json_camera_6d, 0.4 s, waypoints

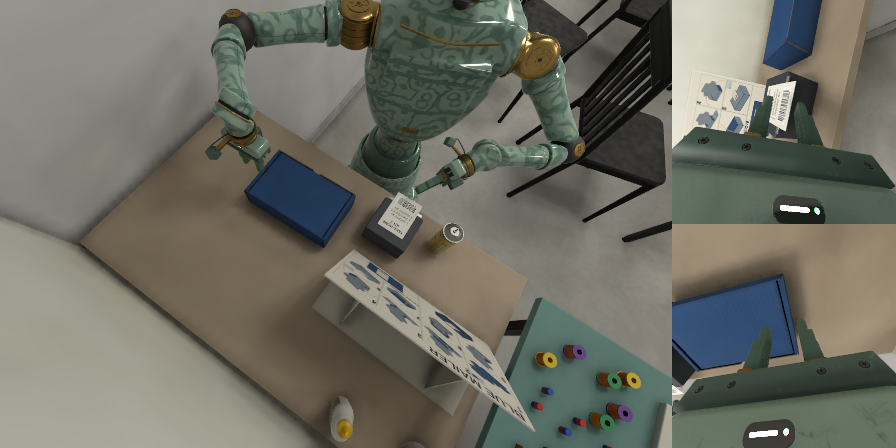R -227 -168 829, -6 35 93, -85 -51 14, 36. L 252 -105 898, -88 46 11, 14 4 99, 32. Base. Camera 897, 7 -35 -93
{"right": {"position": [-0.227, -0.168, 0.829], "rotation": [-0.528, 0.782, -0.331, -0.847, -0.515, 0.135], "gripper": 0.036}, "left": {"position": [0.252, -0.105, 0.898], "rotation": [-0.449, -0.888, 0.101, 0.141, 0.041, 0.989], "gripper": 0.032}, "base": [0.000, 0.000, 0.000]}

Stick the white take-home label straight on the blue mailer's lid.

{"right": {"position": [-0.228, -0.169, 0.830], "rotation": [-0.527, 0.783, -0.331, -0.847, -0.514, 0.134], "gripper": 0.036}, "left": {"position": [0.236, -0.084, 0.911], "rotation": [-0.450, -0.887, 0.102, 0.139, 0.043, 0.989], "gripper": 0.032}, "base": [0.000, 0.000, 0.001]}
